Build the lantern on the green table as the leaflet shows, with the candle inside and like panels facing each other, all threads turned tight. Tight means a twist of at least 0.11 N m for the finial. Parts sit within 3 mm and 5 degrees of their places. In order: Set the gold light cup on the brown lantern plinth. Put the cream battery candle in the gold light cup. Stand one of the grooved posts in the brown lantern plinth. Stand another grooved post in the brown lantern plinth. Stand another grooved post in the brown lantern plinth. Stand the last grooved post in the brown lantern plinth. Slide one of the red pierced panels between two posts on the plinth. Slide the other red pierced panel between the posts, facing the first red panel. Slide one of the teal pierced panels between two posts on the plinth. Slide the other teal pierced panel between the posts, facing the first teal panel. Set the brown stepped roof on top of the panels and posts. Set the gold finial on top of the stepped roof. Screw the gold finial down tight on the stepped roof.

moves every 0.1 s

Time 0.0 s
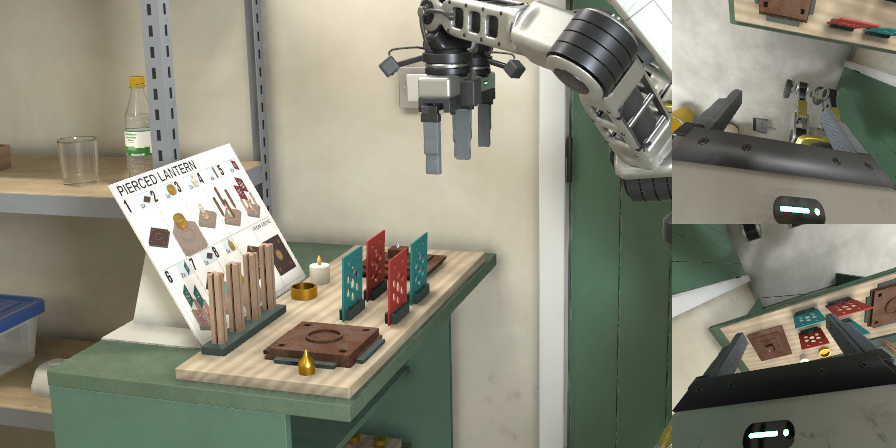C513 R557580717500600500455500410110e609537766 L539572639500600500544500590110e576529578

hold
B500500502
B500500508
B500500516
B501500525
L500500499 B501500533
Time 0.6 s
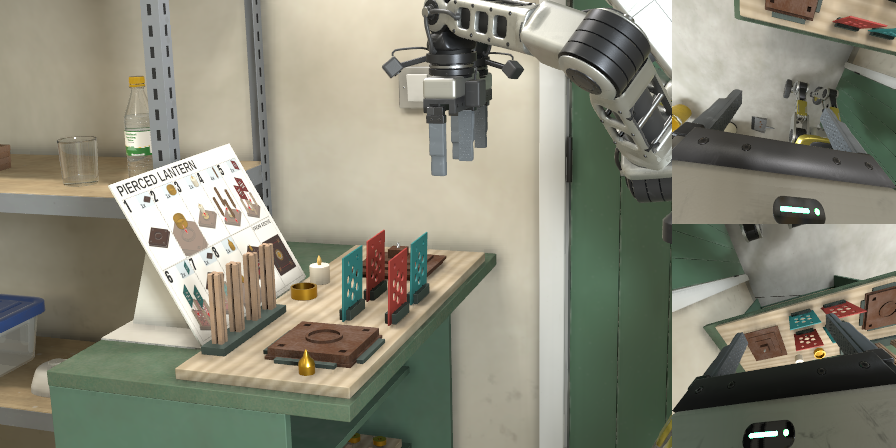C513 R555580713500600500459500409110e605537765 L541572634500600500540500591110e580529575

B501500541
R500500499 B501500548
B502500554
B502500560
B502500566
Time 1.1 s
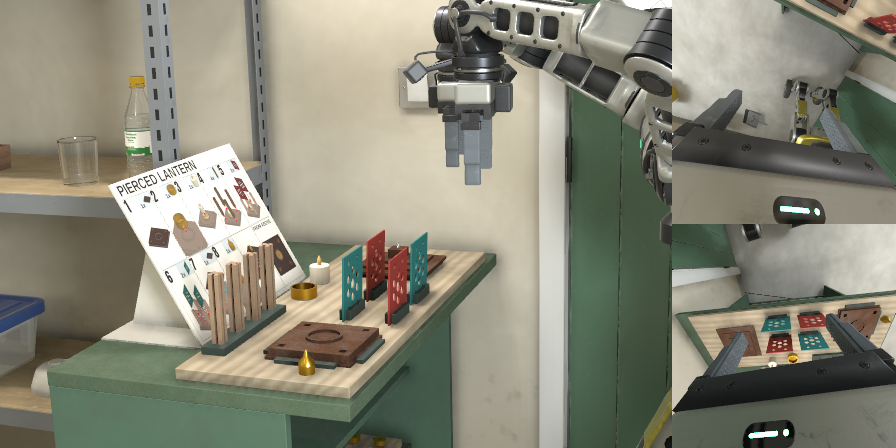C513 R548580696500600500477500403110e587537755 L548572616500600500523500597110e598529565

R500500499 L501500499 B502500571
B502500576
B502500579
B502500581
B502501583
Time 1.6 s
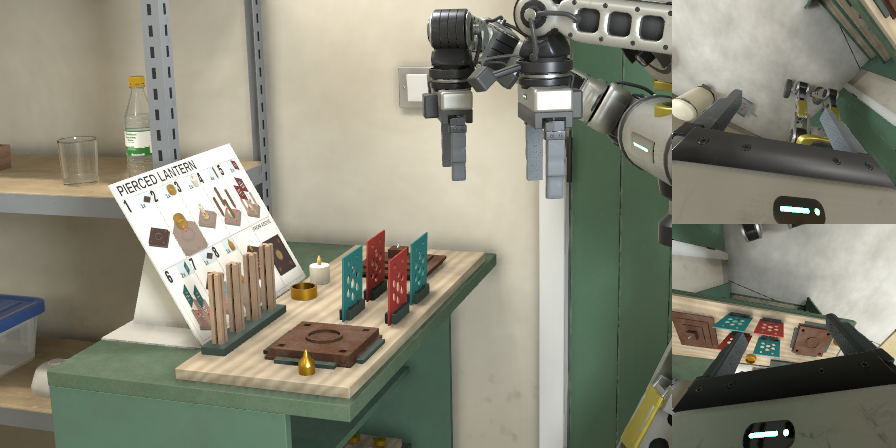C513 R544580667500600500505500400110e565537735 L567572591500600500495500600110e629529555

B502501584
B503500584
B503500584
B502500582
B502500580
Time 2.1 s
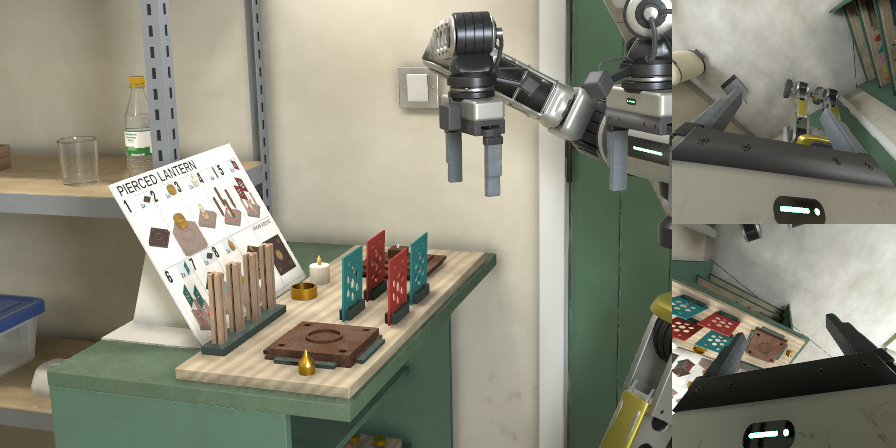C513 R548580639500600500533500406110e548537707 L591572572500600500467500594110e664529556

B502500576
B502500573
B502500568
B502500563
B501500556
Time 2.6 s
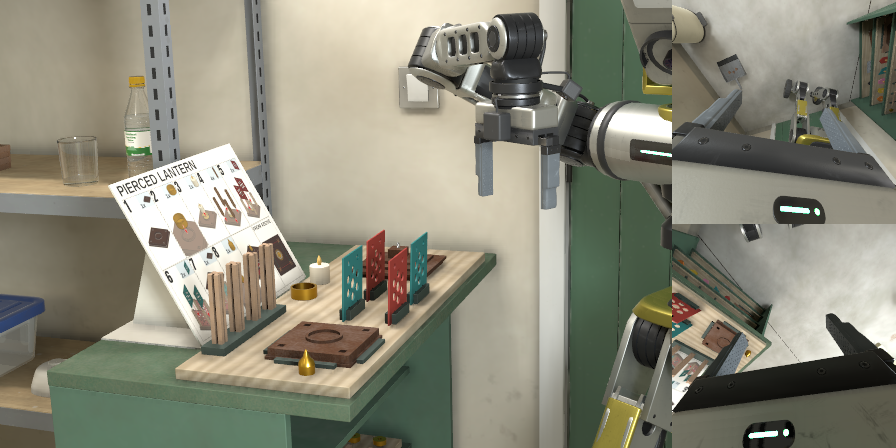C513 R559580614500600500557500418110e540537680 L619572561500600500443500582110e693529565

B501500550
B501500543
L499500500 B501500535
R499500500 B501500527
R499500501 B501500520
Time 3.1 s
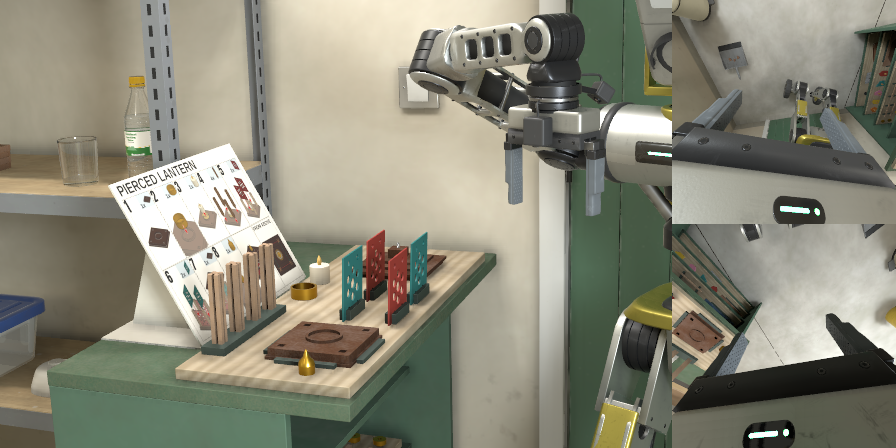C513 R569580601500600500570500428110e540537665 L637572558500600500430500571110e707529573

B500500512
L499500500 B503500504
B513500499
B528500499
B543500500
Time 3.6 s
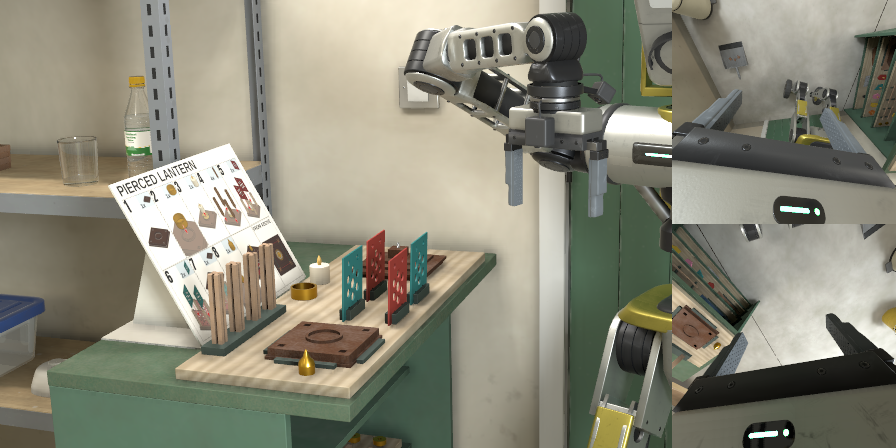C513 R567580595500600500572500430110e536537659 L636572555500600500428500569110e705529571

R498501498 B552500500
B554500499
B549500499
B538500500
B522500500
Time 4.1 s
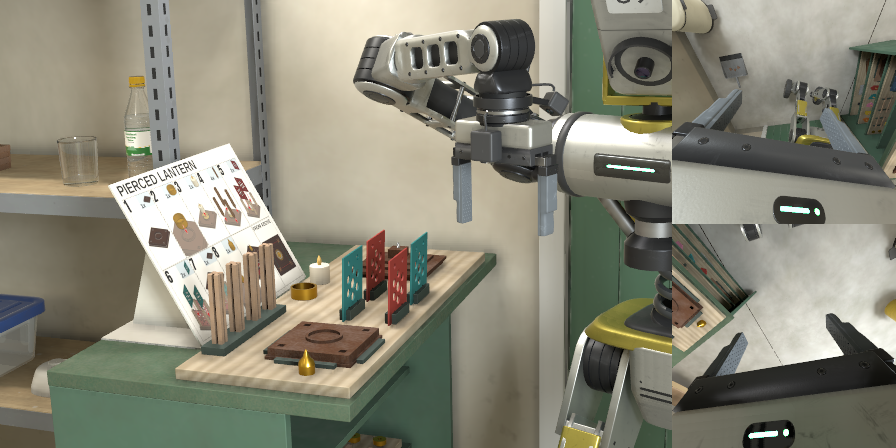C513 R549581577500600500572500430110e518537641 L618572536500600500428500570110e687529552

B507500499
B500500494
B501500485
B505500476
R498501500 L498501499 B509500468
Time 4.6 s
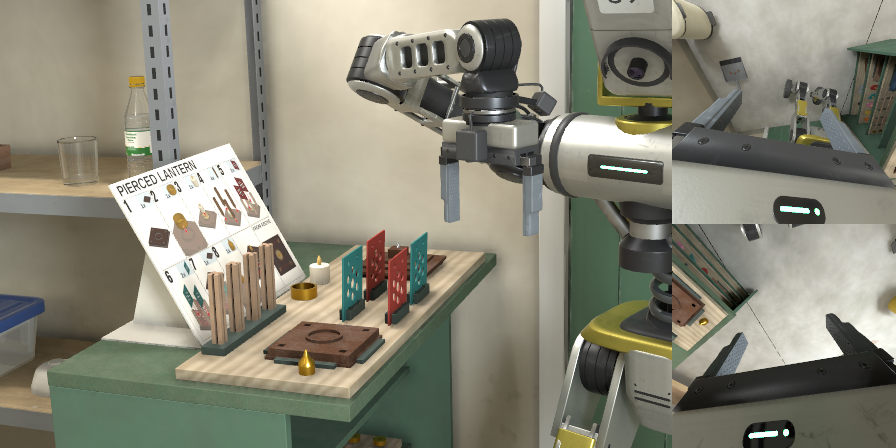C513 R545580577500600500570500428110e516537643 L613572534500600500430500572110e681529547

B511500460
L499500501 B512500453
R499500500 B513499446
B515499440
L499500500 B517499434
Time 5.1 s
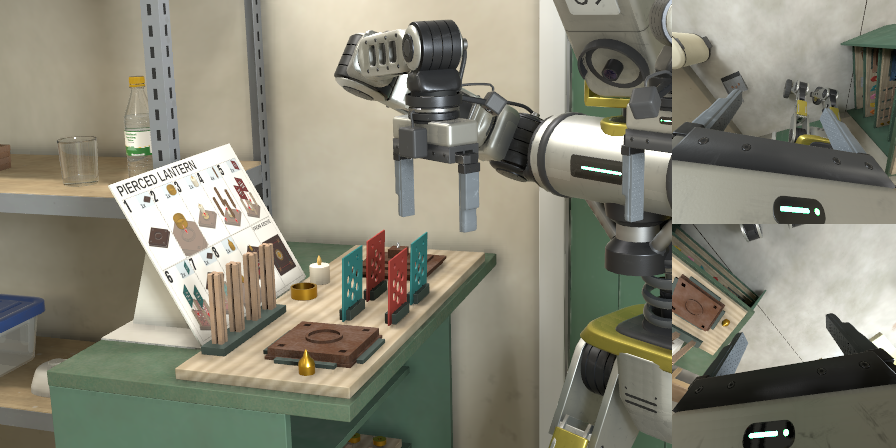C513 R527580588500600500555500416110e512537658 L586572533500600500445500584110e657528533

B518499429
B518499425
R500500501 B519499422
B520498419
B521498417
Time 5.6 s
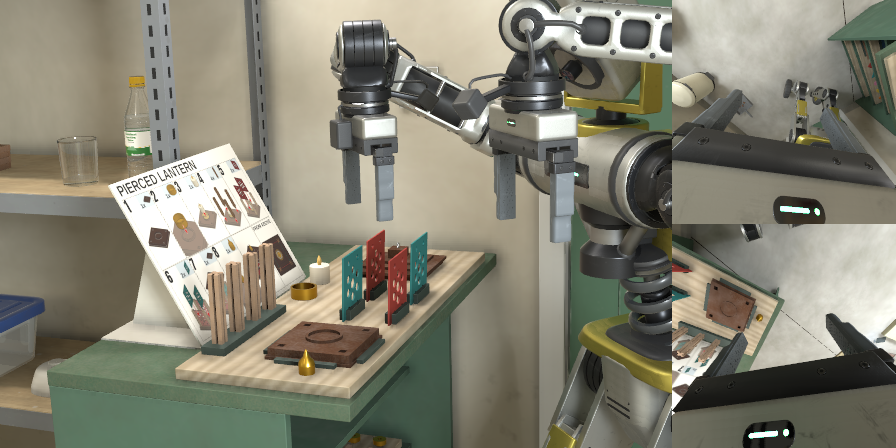C513 R509580607500600500532500405110e511537681 L551572539500600500468500595110e616528521

B521498416
B520499416
B520499417
B520499419
B519498422
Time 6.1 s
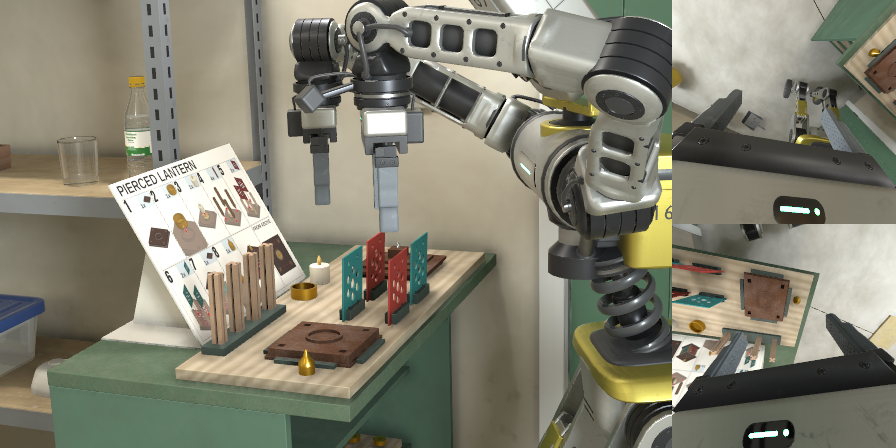C513 R492580639500600500498500400110e518537706 L509572561500600500502500600110e569528522

B518498425
B518499429
B517499434
B515499439
B513499446
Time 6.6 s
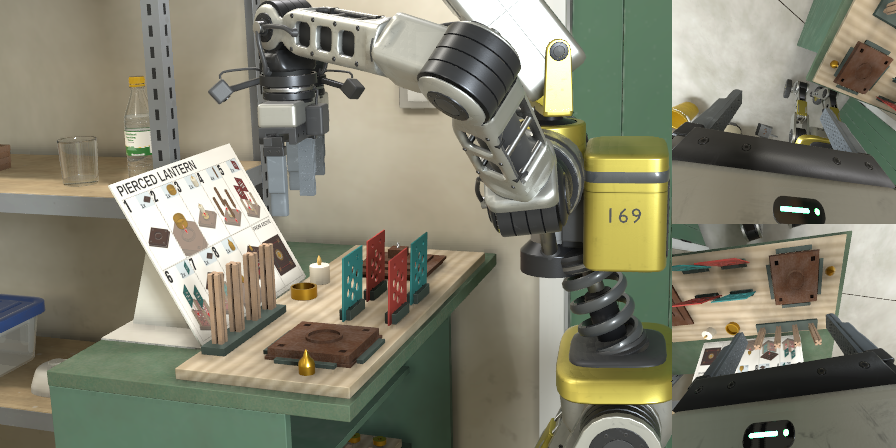C513 R487580667500600500473500404110e530537724 L484572586500600500527500596110e531528533

B511500453
R500500499 B510500460
L500500499 B508500467
B506500476
L501500499 B504500485
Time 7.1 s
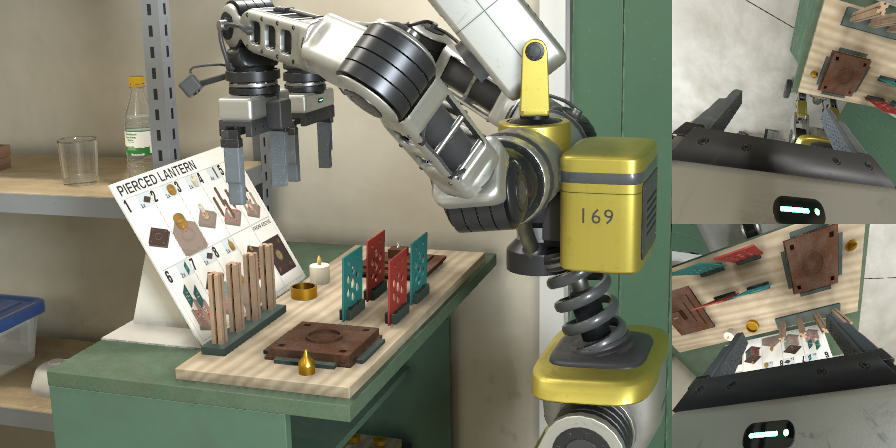C513 R488580681500600500460500408110e538537733 L474572602500600500540500592110e513528543

R500500499 L501500498 B502500493
hold
R500500499
hold
hold
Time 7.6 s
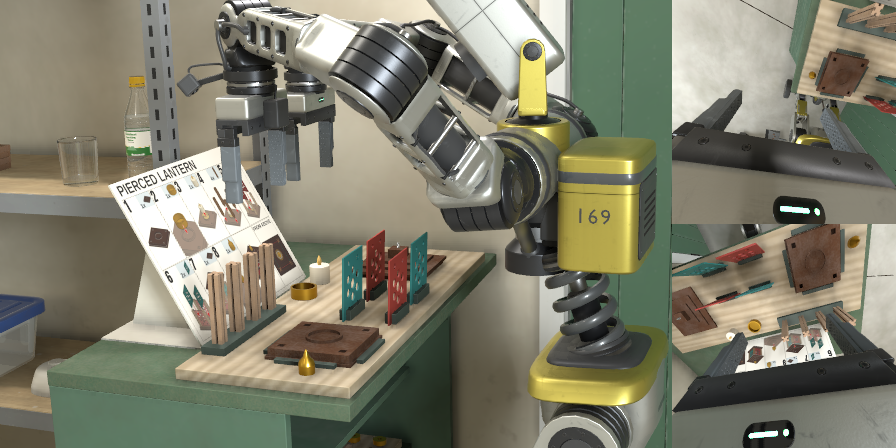C513 R488581682500600500458500409110e538537733 L473572604500600500542500591110e511529544

hold
hold
L500500498
L499500496500498500500
L498500492501497500500
L497500488502496501500e506505491
